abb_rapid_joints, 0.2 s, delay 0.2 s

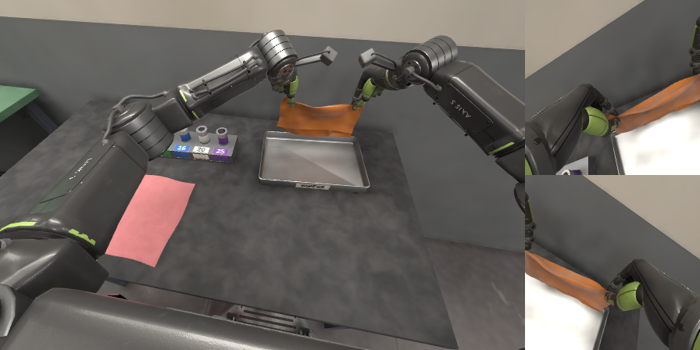R joints 80 34 -67 76 -120 63 -142, 677 -166 184, 10 18 -98, 99 8 11, 0, tips 16 38 124, 17 54 125, 7 45 64, -10 43 57, -22 41 52. L joints 80 14 -67 74 41 -76 63, 660 20 183, 12 -16 -98, -99 -9 -11, 0, tips 15 -38 124, 17 -53 125, 6 -45 64, -10 -43 57, -22 -41 52. Torso joints 428. Base. Head 10 52. Camera 105 12 540, 60 10 -79, 17 -99 0
T_ROB_R: MoveAbsJ [80.1,34.4,-67.3,75.5,-120.3,62.7,-141.7], vmax, fine, tool0;
T_ROB_R: g_MoveTo 0.0;
T_ROB_R: Set_thumb [15.6,38.0,124.2];
T_ROB_R: Set_index [16.8,53.5,125.2];
T_ROB_R: Set_middle [6.7,44.6,63.7];
T_ROB_R: Set_ring [-10.0,42.6,56.8];
T_ROB_R: Set_little [-21.6,41.5,51.6];
T_ROB_L: MoveAbsJ [79.7,14.5,-67.4,74.5,41.1,-76.2,63.1], vmax, fine, tool0;
T_ROB_L: g_MoveTo 0.0;
T_ROB_L: Set_thumb [15.3,-37.9,123.9];
T_ROB_L: Set_index [16.8,-53.1,124.5];
T_ROB_L: Set_middle [6.4,-44.9,64.4];
T_ROB_L: Set_ring [-10.1,-42.9,57.1];
T_ROB_L: Set_little [-21.5,-41.0,51.9];
Set_torso [428.4];
Set_base [0.0,0.0,0.0];
Set_head [9.6,52.0];

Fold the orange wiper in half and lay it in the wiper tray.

T_ROB_R: MoveAbsJ [80.0,33.8,-67.4,74.2,-120.1,62.4,-142.3], vmax, fine, tool0;
T_ROB_R: Set_thumb [15.7,44.7,122.0];
T_ROB_R: Set_index [17.5,47.8,123.1];
T_ROB_R: Set_middle [6.6,44.6,63.2];
T_ROB_R: Set_ring [-10.6,42.4,56.0];
T_ROB_R: Set_little [-21.9,41.4,51.9];
T_ROB_L: MoveAbsJ [79.7,14.1,-67.4,73.2,41.3,-75.6,62.6], vmax, fine, tool0;
T_ROB_L: Set_thumb [16.2,-44.0,121.9];
T_ROB_L: Set_index [17.6,-47.7,122.5];
T_ROB_L: Set_middle [6.4,-44.9,64.5];
T_ROB_L: Set_ring [-10.2,-43.0,57.0];
T_ROB_L: Set_little [-21.1,-41.0,52.0];
Set_base [-0.9,-0.1,0.0];
